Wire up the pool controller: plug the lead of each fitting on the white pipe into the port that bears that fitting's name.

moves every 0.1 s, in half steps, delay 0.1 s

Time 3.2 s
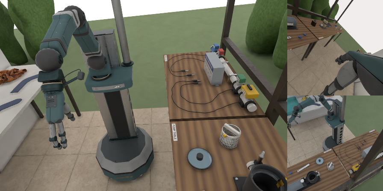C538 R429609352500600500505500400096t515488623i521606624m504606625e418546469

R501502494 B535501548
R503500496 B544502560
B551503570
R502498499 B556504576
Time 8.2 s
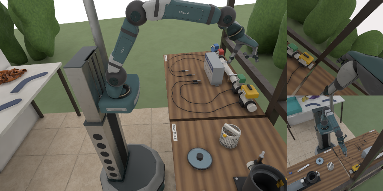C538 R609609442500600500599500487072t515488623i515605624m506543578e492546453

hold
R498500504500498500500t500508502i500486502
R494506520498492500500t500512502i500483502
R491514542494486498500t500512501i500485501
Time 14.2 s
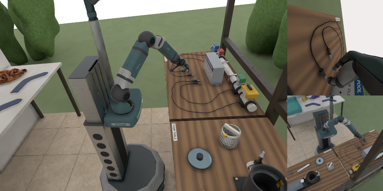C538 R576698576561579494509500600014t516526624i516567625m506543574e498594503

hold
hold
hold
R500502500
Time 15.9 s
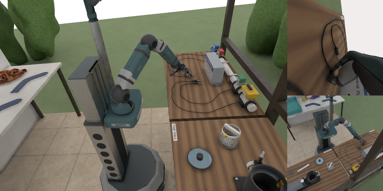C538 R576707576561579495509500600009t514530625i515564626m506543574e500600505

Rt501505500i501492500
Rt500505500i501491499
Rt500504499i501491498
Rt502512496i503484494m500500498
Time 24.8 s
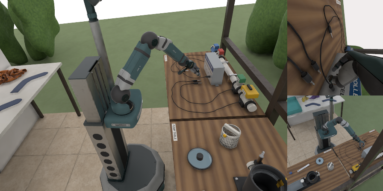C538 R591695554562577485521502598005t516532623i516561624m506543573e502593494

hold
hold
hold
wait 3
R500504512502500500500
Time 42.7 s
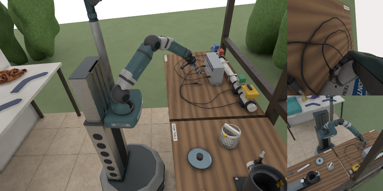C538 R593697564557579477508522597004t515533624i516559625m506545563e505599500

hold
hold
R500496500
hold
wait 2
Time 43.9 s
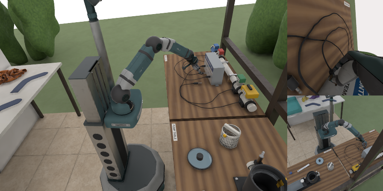C538 R597697564557579477509522597004t515533624i516559625m506545563e507602500

R508498500
R510498498
R510498498498500500500
R510498500
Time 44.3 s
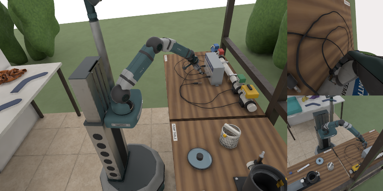C538 R598697563558578477509522597004t515533624i516559625m506545563e508603500

R510498500
R512496498
R512496496
R510498496498500500500
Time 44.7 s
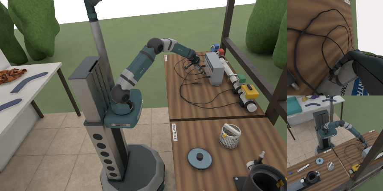C538 R601697563558578476509523597004t515533624i516559625m506545563e509604500

R510496496
R508496498
R506498498t501510497i502490497
Rt501513496i502488496
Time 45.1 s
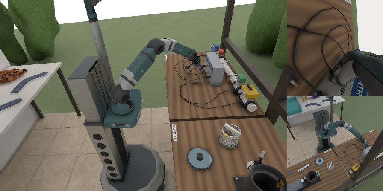C538 R602696563557578476509524597004t516533624i516559625m506545563e510605500

Rt501515495i502486495
R504498498t501516495i502484494
R506498498t502527488i505474487
R512498496t504538480i508463478
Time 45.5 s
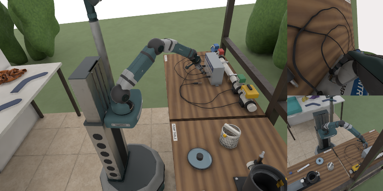C538 R602697563557578475509524597003t516533624i516558625m506545563e510605500

R516498496t504538479i508463477
R518498496498500500500t505539479
R516498496i508462477
R518496494
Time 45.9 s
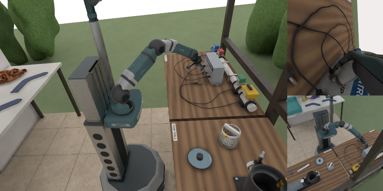C538 R604697563557578475509525596002t516535623i516558625m506545563e511607501

R522498494
R524498494500502498500
R526500494
R522498496
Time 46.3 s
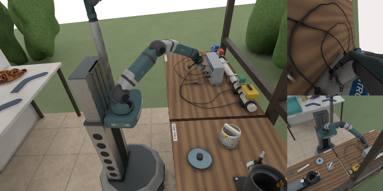C538 R606697562557578474509525596002t516535623i516558625m506545563e512608501

R518498496
R518498494
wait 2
R510498496t503533484i506466481
R504498498t502529487i505470485
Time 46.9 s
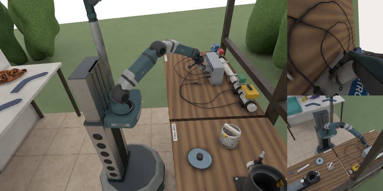C538 R607697562557578474509526596002t517535623i517558625m506545563e513609501

R500498500t502526489i504473487
R496498500502500500500t502524490i504475488
R496498498t502523491i503476489
Rt502519493i503479491m500500499
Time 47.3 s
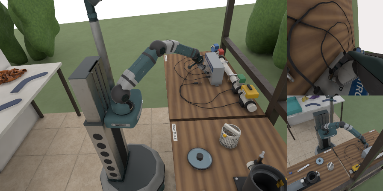C538 R607697562557578474509525596003t516534624i517558625m506545563e512608501

R498498500t502515495i501483493
Rt502517494i500481492
Rt502514495i501485494
Rt502505499i502495499
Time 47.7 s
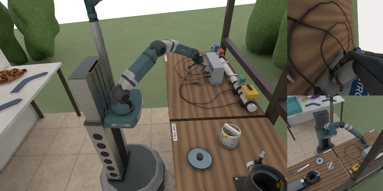C538 R606697563557578475509525596003t515533624i516558625m506545562e512608501

Rt501500500i502501500
R498498498t501498500i502503500
Rt501496500i501505500
Rt501489500i500512500m500499505
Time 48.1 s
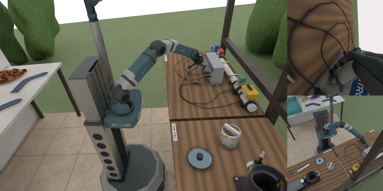C538 R606697562557578475509525596007t515531624i518561625m506545562e512608501

Rt500491500i498510500m500500507
Rt500495500i498506500m500500507
Ri498501500m500500506
Rm500499505
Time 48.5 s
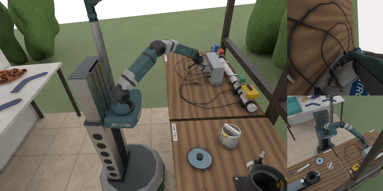C538 R606697563557578475509525596021t515522624i516571626m506545569e512608501

hold
hold
R488482500t500502500i500497500m500500501
R476470498t500509499i500491498m500500499
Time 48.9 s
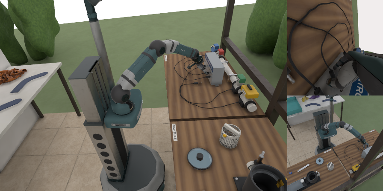C538 R606697562557578475509525596020t515522624i516571626m506544573e512608501

R462466479508504498500t500503500i500496499m500500501
R455474457516512496500t501509498i501491498m500500499
R455488437520518494500t500501500i500499500m500500501
R459504431522520494500t501508498i501493498m500500498
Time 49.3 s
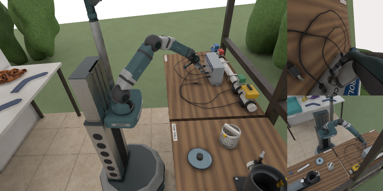C538 R598691557558578477515517597008t516530623i516562624m506543573e506598497

R467516439520518496500t499496501i499505501m500500501
R473522450516516496500
R483522464510510498500i499506502
R490516478506506498500
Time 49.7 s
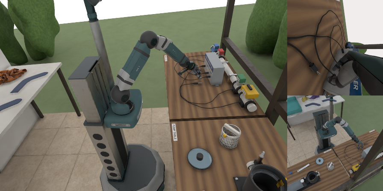C538 R591695545558579481527503596012t515528624i516566625m506543574e501590490

R496506490
R500500496
hold
hold
hold
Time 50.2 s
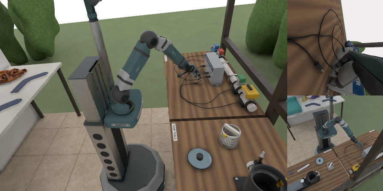C538 R590696543559579481529501596014t515527624i515567626m506543574e501590489

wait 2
R496506488500502502500
R492516478502504502500
R492528484
R492534498502502502500
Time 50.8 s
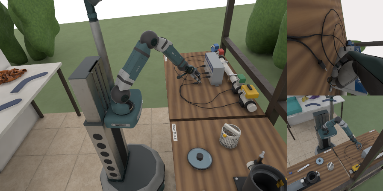C538 R589699540558579481531501595014t515527624i515567626m506543574e501590489

R486530514502498502500
R478522524502496500500
R474516520500494500500
R474514510
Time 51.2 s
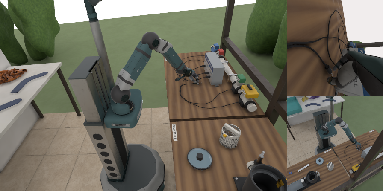C538 R586705544558580483529500596014t515527624i515567626m506543574e503592491

R480510502500498500500
R486504500
R492500500
hold
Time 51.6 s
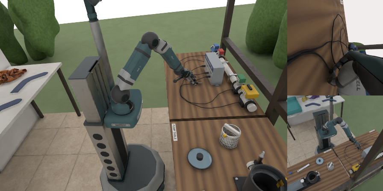C538 R582707544558580484528500596014t515527624i515567626m506543574e502593493

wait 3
Rt500505500i500495500
hold
Ri500494500
R500500500t500504500i501494500
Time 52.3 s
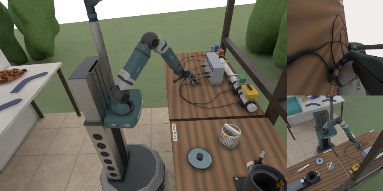C538 R582707544558580484527500596009t515530624i515564626m506543574e502592493

Ri501493499
R500500500t500503500i501492499
Rt501506498i502490497m500500499
Rt502515495i503483494m500500497
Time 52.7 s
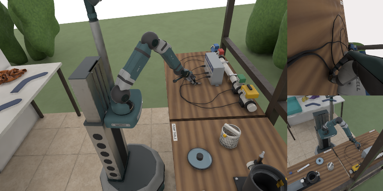C538 R582707545558580484527500596005t515532625i515560626m506543574e502592493

Rt502522492i504477490
Rm500500497
R498494498m500500497
R496486498498500502500i498479491m500500497
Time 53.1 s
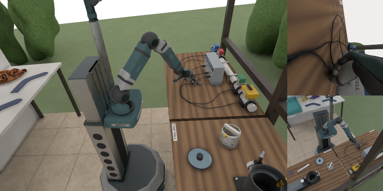C538 R582706545558580484527499596002t515534624i520558626m506544571e502592492

R498462502m500500497
R502430508498498500500t505516495i497482493m500500497
R506424528498496500500t504511497i499487495m500500497
R513436560498492502500t504509498i500489496m500500497
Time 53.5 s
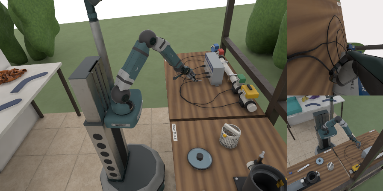C538 R582701545558580484527500596002t512534624i518558626m506544568e498588490

R517460586496488502500m500500497
R520480600496486502500m500501498
R522498602498488500500t502512497i502488496
R524512602498490500500m500501499
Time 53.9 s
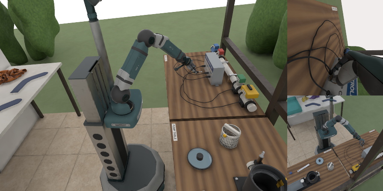C538 R585690558558580486521503598004t514532625i516558626m507544564e498590495

R529524580498492500500t502514496i503486495
R537534541500498500500t502516495i503484494
R538530511502502500500t502518494i503482493
R530516500502504500500t502520493i502480492
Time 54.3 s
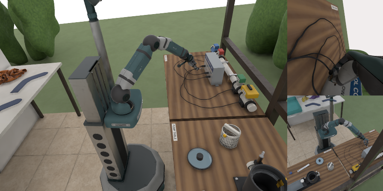C538 R592694577558581488514505599004t514532625i517558626m507545563e504602504

R518502500t501513496i501486495
R506498500t502510497i502489496
hold
hold
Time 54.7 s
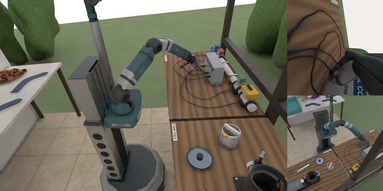C538 R596697577558581487516504599004t514532624i516558626m507545563e507606504

Rt501511497i502489497
hold
hold
hold
